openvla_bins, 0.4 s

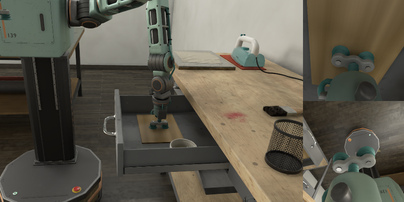R -437 -232 728, -6 91 40, -99 1 -16, 40. L 29 106 1031, -6 91 41, 99 0 15, 40. Camera 1264, 6 -91 -40

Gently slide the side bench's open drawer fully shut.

128 128 128 128 128 128 255 131 87 110 134 136 124 255
